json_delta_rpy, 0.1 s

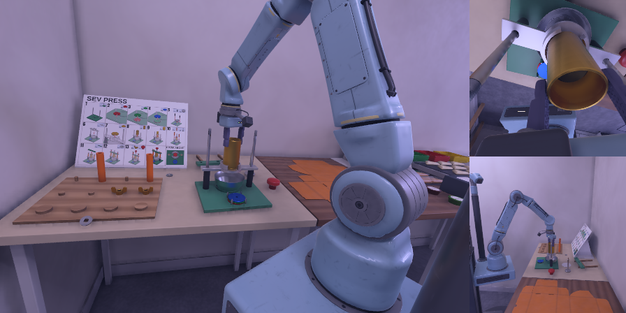R 500 -17 182, 0 0 -100, 14 -99 0, 56. Base. Camera -34 405 351, 72 -62 -30, -62 -77 10

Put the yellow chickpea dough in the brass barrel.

{"arm": {"position": {"x": -0.1, "y": 0.0, "z": 1.0}, "grip": 0.68}}
